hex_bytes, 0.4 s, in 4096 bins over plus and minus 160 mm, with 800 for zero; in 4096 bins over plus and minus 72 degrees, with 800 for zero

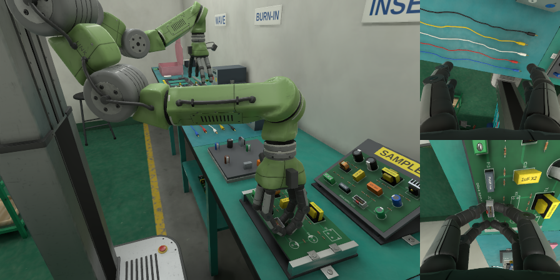R 136 376 354, 5 97 -24, 98 0 21, 9, tips 19 -12 147, 18 13 146, -18 8 145, -18 -7 145. L -52 211 1074, -1 100 0, 46 0 -89, 126, tips 18 74 147, 18 -74 147, -18 -74 147, -18 74 147. Base. Camera 1227, -1 44 90, 100 3 0

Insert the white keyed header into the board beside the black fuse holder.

802803804800800800EEE8007BB8137F385881680081280A8007ED807800800800800800800000800800800800800800800800800800800800800800800
